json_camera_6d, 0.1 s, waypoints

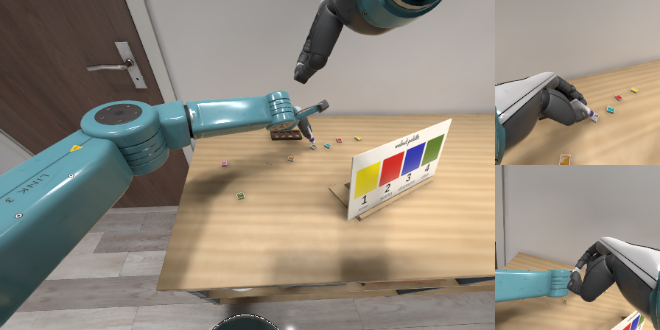R 83 -150 270, -29 37 88, 28 -85 45, 1, tips 18 35 107, 18 57 108, 6 45 63. L 197 -107 544, 62 49 60, 3 76 -65, 6, tips 14 -34 125, 24 -55 126, 6 -55 125. Base. Head 3 47. Camera 1200, 0 -68 -73
{"right": {"position": [0.083, -0.150, 0.270], "rotation": [-0.916, -0.377, -0.137, 0.282, -0.849, 0.448], "gripper": 0.001, "thumb": [0.018, 0.035, 0.107], "index": [0.018, 0.057, 0.108], "middle": [0.006, 0.045, 0.063]}, "left": {"position": [0.197, -0.107, 0.544], "rotation": [0.780, -0.420, -0.463, 0.025, 0.761, -0.648], "gripper": 0.006, "thumb": [0.014, -0.034, 0.125], "index": [0.024, -0.055, 0.126], "middle": [0.006, -0.055, 0.125]}, "base": [0.000, 0.000, 0.000], "head": [0.051, 0.820]}

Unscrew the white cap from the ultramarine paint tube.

{"right": {"position": [0.083, -0.150, 0.270], "rotation": [-0.915, -0.382, -0.133, 0.289, -0.847, 0.446], "gripper": 0.000, "thumb": [0.019, 0.050, 0.099], "index": [0.022, 0.041, 0.096], "middle": [0.006, 0.045, 0.063]}, "left": {"position": [0.197, -0.107, 0.544], "rotation": [0.780, -0.424, -0.461, 0.027, 0.758, -0.652], "gripper": 0.000, "thumb": [0.015, -0.038, 0.124], "index": [0.024, -0.053, 0.125], "middle": [0.006, -0.054, 0.125]}, "base": [0.000, 0.000, 0.000], "head": [0.051, 0.820]}
